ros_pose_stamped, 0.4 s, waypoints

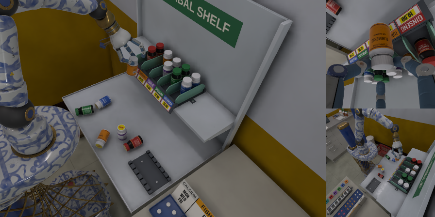R 556 64 1103, 42 -32 -85, 88 38 29, 48, tips 0 -26 147, 29 16 147, -32 19 146. Base. Camera 142 -658 1728, 42 50 -76, 81 -59 5
pose: {position: {x: 0.5559, y: 0.0644, z: 1.1033}, orientation: {x: 0.558, y: 0.783, z: -0.012, w: 0.274}}
gripper: {position: 0.0483}
thumb: {thumb_x: 0.0000, thumb_y: -0.0262, thumb_z: 0.1468}
index: {index_x: 0.0291, index_y: 0.0159, index_z: 0.1473}
middle: {middle_x: -0.0320, middle_y: 0.0188, middle_z: 0.1464}
base: {forward: 0.0000, left: 0.0000, turn_left: 0.000}

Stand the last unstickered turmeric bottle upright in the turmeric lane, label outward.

pose: {position: {x: 0.6305, y: 0.0679, z: 1.1333}, orientation: {x: 0.326, y: 0.896, z: 0.083, w: 0.288}}
gripper: {position: 0.0334}
thumb: {thumb_x: 0.0000, thumb_y: -0.0233, thumb_z: 0.1460}
index: {index_x: 0.0259, index_y: 0.0121, index_z: 0.1462}
middle: {middle_x: -0.0325, middle_y: 0.0184, middle_z: 0.1464}
base: {forward: -0.0002, left: 0.0001, turn_left: 0.000}
